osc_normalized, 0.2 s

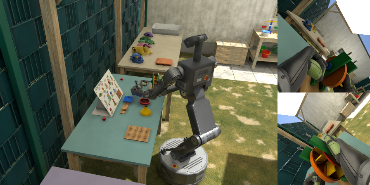R 517 49 126, 95 30 4, 30 -95 -2, 30, tips 55 104 74, 27 143 97, 4 154 101, -17 145 98, -40 123 85. L 528 92 111, -31 -95 4, -95 30 -6, 0, tips 21 -43 81, 19 -40 122, 6 -44 75, -10 -40 67, -22 -38 60. Base. Camera -1195 1392 1282, 71 -48 -52, -55 -84 2

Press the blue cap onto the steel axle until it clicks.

[-0.023, -0.019, 0.001, 0.000, 0.000, 0.000, 0.39, 0.000, 0.000, 0.000, 0.000, 0.000, 0.000, 0.000, 0.000, 0.000, 0.000, 0.000, 0.000, 0.000, 0.000, 0.000, 0.032, 0.036, 0.002, 0.000, 0.000, 0.000, 1.00, 0.000, 0.000, 0.000, -0.018, -0.061, 0.025, 0.000, 0.000, 0.000, 0.000, 0.000, 0.000, 0.000, 0.000, 0.000, 0.000, 0.000, 0.000]
